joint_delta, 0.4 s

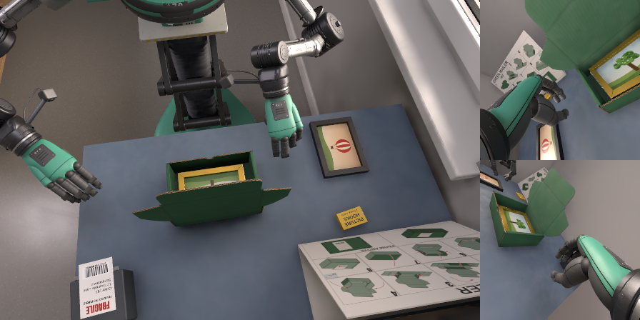R joints 50 66 -35 103 96 -49 -26, 567 -243 972, 24 23 -94, 66 67 34, 29, tips 15 25 124, 21 69 125, 4 69 125, -12 70 121, -28 72 109. L joints 44 42 -30 123 25 -95 38, 530 208 953, 13 13 -98, -99 -2 -13, 21, tips 15 -29 125, 24 -65 126, 6 -65 125, -10 -40 66, -21 -39 60. Torso joints 225. Base. Camera 844 66 1626, -40 6 -92, 15 99 0

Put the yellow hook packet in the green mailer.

R500499500499499500500499t500501500i500500500m500500500r500500500l500500500 L432594608451599604453512t500508500i500492500m500492500r500500500l500500500 B500500500
